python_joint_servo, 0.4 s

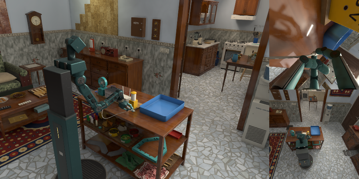R joints 19 20 97 -5 -108 33, 535 -237 49, 45 -61 -65, 37 -53 76, 20, tips 0 30 107, 12 7 151, -10 6 150. Torso joints 643. Base. Camera -939 -1239 1040, 77 51 -39, 56 -83 3
arm.servo_j([0.340, 0.345, 1.688, -0.087, -1.883, 0.578])
arm.gripper.move(0.020)
arm.move_thumb(0.000, 0.030, 0.107)
arm.move_index(0.012, 0.007, 0.151)
arm.move_middle(-0.010, 0.006, 0.150)
torso.move(0.643)
base.move(0.000, 0.000, 0.000)

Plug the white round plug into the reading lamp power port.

arm.servo_j([0.385, 0.271, 1.892, -0.011, -1.917, 0.092])
arm.gripper.move(0.023)
arm.move_index(-0.012, -0.007, 0.133)
arm.move_middle(0.014, -0.008, 0.131)
